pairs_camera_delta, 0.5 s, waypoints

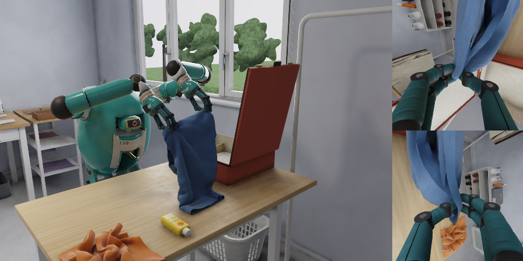R -99 -4 1268, 58 80 -15, 43 -46 -78, 0, tips 0 -8 144, 12 10 147, -12 9 147. L 43 -86 1383, 59 80 -15, -42 46 78, 0, tips 0 5 144, 12 -13 144, -12 -8 147. Base. Camera 624, -1 -97 -25

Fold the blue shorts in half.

R: position x=-12 y=+10 z=+16 rotation rx=+1.1 ry=-1.1 rz=+1.2 grip=-1 thumb thumb_x=+0 thumb_y=+24 thumb_z=-14 index index_x=+0 index_y=-22 index_z=-11 middle middle_x=+0 middle_y=-23 middle_z=-12 | L: position x=-12 y=+10 z=+18 rotation rx=+0.9 ry=-1.1 rz=+1.0 grip=+1 thumb thumb_x=+0 thumb_y=-24 thumb_z=-16 index index_x=+0 index_y=+14 index_z=-6 middle middle_x=+0 middle_y=+23 middle_z=-12 | base forward=+0 left=+0 turn_left=+0.0
